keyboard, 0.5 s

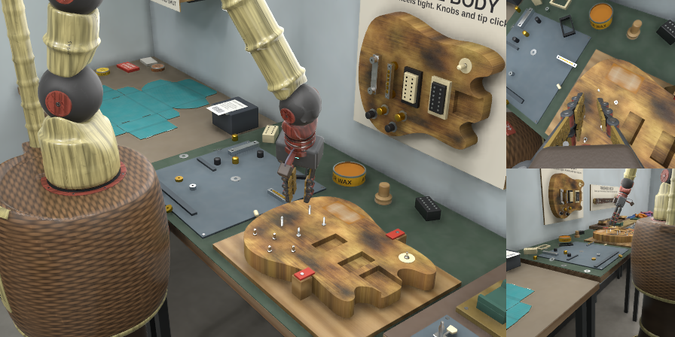R 89 740 1254, 3 93 37, 92 12 -36, 26. Base. Camera 1695, -1 47 88, 100 2 0

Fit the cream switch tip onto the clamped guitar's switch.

> a80 f48 w73 k10 q29 l5
